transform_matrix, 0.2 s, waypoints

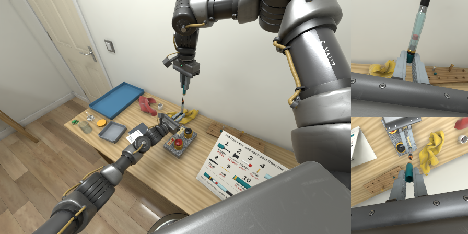R 597 -242 386, -1 -1 -100, 92 38 -1, 14. L 598 -235 194, 43 -90 0, -90 -43 0, 12. Base. Head -20 48. Camera 124 -24 749, 63 -23 -74, -34 -94 0
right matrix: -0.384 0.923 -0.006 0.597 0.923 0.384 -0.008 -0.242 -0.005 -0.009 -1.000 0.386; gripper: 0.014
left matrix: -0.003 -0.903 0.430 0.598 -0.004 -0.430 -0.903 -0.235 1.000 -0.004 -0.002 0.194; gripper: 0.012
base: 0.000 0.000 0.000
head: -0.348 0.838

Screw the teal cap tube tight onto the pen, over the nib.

right matrix: -0.416 0.909 -0.003 0.599 0.909 0.416 0.000 -0.240 0.001 -0.003 -1.000 0.373; gripper: 0.000
left matrix: -0.002 -0.903 0.430 0.598 -0.006 -0.430 -0.903 -0.237 1.000 -0.004 -0.004 0.194; gripper: 0.000
